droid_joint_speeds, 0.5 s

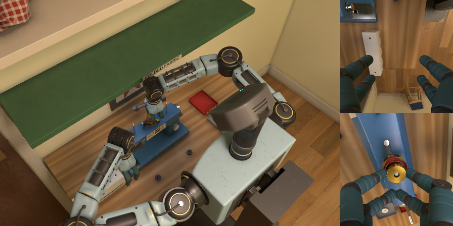R joints 100 13 -105 86 92 -80 87, 499 -15 245, 13 -8 -99, 96 -26 15, 24, tips 18 -20 130, 19 20 131, -19 5 126, -19 -7 127. L joints 111 75 -103 138 -83 95 -118, 333 256 297, 0 8 -100, -100 0 0, 72, tips 19 44 131, 19 -44 131, -19 -45 131, -19 44 131. Torso joints 770. Base. Camera -141 444 1349, 44 -38 -81, -65 -76 0

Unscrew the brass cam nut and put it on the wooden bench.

[0.03, -0.01, -0.03, 0.00, -0.09, 0.14, -2.11, 0.92, 0.000, 0.000, 0.000, 0.000, 0.000, 0.000, 0.000, 0.000, 0.000, 0.000, 0.000, 0.000, 0.00, 0.00, 0.00, 0.00, 0.00, 0.00, 0.00, 0.35, 0.000, 0.000, 0.000, 0.000, 0.000, 0.000, 0.000, 0.000, 0.000, 0.000, 0.000, 0.000, -0.001, 0.000, 0.000, 0.000]
